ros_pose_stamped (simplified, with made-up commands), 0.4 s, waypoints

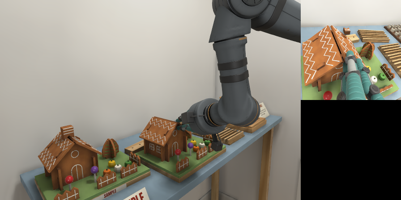R 592 13 148, 85 -36 -39, 7 -66 75, 16. Base. Camera 146 572 381, 72 -66 -19, -68 -73 -4
pose: {position: {x: 0.5920, y: 0.0130, z: 0.1483}, orientation: {x: 0.803, y: 0.225, z: 0.431, w: 0.343}}
gripper: {position: 0.0156}
base: {forward: 0.0000, left: 0.0000, turn_left: 0.000}

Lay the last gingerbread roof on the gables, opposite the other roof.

pose: {position: {x: 0.5919, y: 0.0135, z: 0.1474}, orientation: {x: 0.807, y: 0.231, z: 0.428, w: 0.336}}
gripper: {position: 0.0284}
base: {forward: 0.0002, left: 0.0000, turn_left: 0.000}
